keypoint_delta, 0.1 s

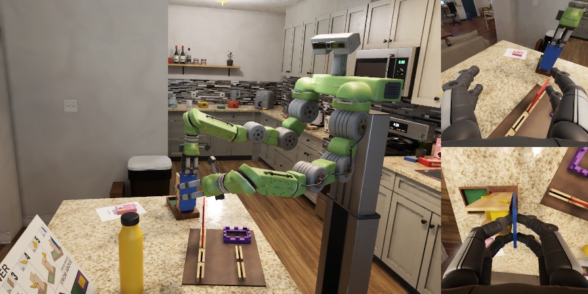R -127 482 1435, -6 100 -1, 37 2 -93, 0, tips 18 -7 145, 18 8 146, -18 8 143, -18 -7 144. L -74 411 1071, -65 37 67, 72 -1 70, 120, tips 19 68 147, 18 -68 147, -18 -68 147, -18 68 147. Base. Camera 1620, 1 24 97, 100 -4 0

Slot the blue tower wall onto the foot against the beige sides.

R499505504501499498501499498t500532477i500455463m500463473r500537473 L500500500497500497503500503t500500500i500500500m500500500r500500500 B500500500
